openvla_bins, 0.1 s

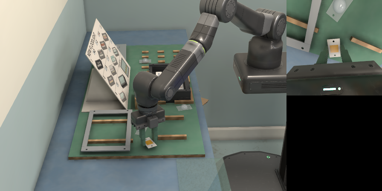R 19 158 1548, 3 87 49, 89 -25 38, 33. Base. Camera 932, -3 -87 -49

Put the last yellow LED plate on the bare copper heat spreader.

129 115 124 128 126 127 65 128 128 128
